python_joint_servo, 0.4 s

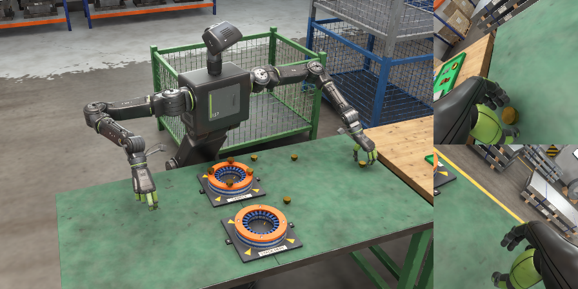R joints 95 111 -98 124 71 -55 28, 339 -478 168, 0 1 -100, 99 -17 0, 46, tips 15 17 125, 23 77 125, 6 77 125, -10 41 66, -21 39 60. L joints 51 86 -79 89 66 -28 32, 442 554 33, 1 2 -100, -97 -23 -1, 45, tips 15 -17 125, 21 -77 125, 4 -78 125, -12 -78 122, -27 -80 109. Torso joints 446. Base. Camera 1565 -926 1217, -73 44 -53, 52 85 -1
right.servo_j([1.660, 1.942, -1.710, 2.160, 1.238, -0.953, 0.483])
right.gripper.move(0.046)
right.move_thumb(0.015, 0.017, 0.125)
right.move_index(0.023, 0.077, 0.125)
right.move_middle(0.006, 0.077, 0.125)
right.move_ring(-0.010, 0.041, 0.066)
right.move_little(-0.021, 0.039, 0.060)
left.servo_j([0.898, 1.502, -1.372, 1.545, 1.154, -0.493, 0.551])
left.gripper.move(0.045)
left.move_thumb(0.015, -0.017, 0.125)
left.move_index(0.021, -0.077, 0.125)
left.move_middle(0.004, -0.078, 0.125)
left.move_ring(-0.012, -0.078, 0.122)
left.move_little(-0.027, -0.080, 0.109)
torso.move(0.446)
base.move(0.000, 0.000, 0.000)

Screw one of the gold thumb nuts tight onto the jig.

right.gripper.move(0.045)
right.move_middle(0.006, 0.078, 0.125)
left.servo_j([0.885, 1.487, -1.378, 1.530, 1.135, -0.475, 0.569])
left.gripper.move(0.046)
left.move_index(0.022, -0.077, 0.125)
left.move_middle(0.004, -0.077, 0.125)
left.move_ring(-0.012, -0.079, 0.122)
